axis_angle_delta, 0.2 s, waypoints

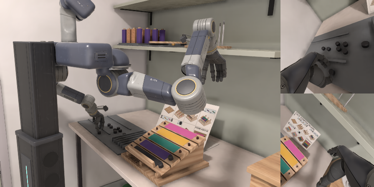R 429 -426 453, 0 0 -100, 100 0 0, 96, tips 15 -12 123, 21 106 124, 4 106 125, -13 107 122, -28 104 102. L 420 302 48, 0 0 -100, -90 -43 0, 32, tips 15 -24 124, 23 -70 125, 6 -71 125, -10 -40 66, -22 -39 59. Base. Camera -504 -848 604, 74 64 -21, 66 -75 2

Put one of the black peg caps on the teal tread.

right position: 0.1 0.0 0.0; rotation: -0.45 -0.89 -0.03 0.1
left position: -0.3 0.0 -2.0; rotation: -0.11 -0.06 -0.99 0.3; gripper: 3.2; thumb: 0.0 0.0 0.0; middle: 0.0 0.0 0.0; ring: 0.0 0.0 -0.1; little: 0.0 0.0 0.0
base: 0.0 0.0 0.0
